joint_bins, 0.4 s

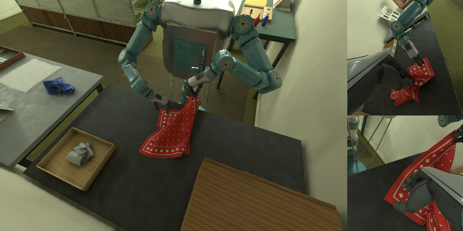R joints 48 27 -56 92 79 -75 -59, 411 -57 36, 0 1 -100, -27 96 1, 41, tips 15 19 124, 21 75 125, 4 75 125. L joints 51 45 -42 134 68 -83 10, 377 115 208, 0 0 -100, -50 87 0, 0, tips 15 -37 125, 22 -50 126, 4 -47 126. Torso joints 322. Base. Camera 945 238 781, -55 -23 -80, -38 92 0

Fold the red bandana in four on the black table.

123 122 123 119 121 135 122 109 128 128 128 128 128 128 128 128 128 128 128 128 128 128 128 128 0 128 128 128 128 128 128 128 128 128 128 128 128 128
